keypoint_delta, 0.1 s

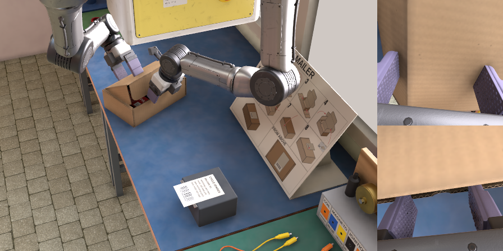R -91 971 1275, -30 91 30, 70 0 71, 65. L -196 957 1352, 47 75 -46, 53 -66 -53, 94. Base. Camera 1916, 0 66 75, 100 0 0

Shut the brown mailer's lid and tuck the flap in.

R502498499498497501498498501 L503515497499504501497501502 B500500500
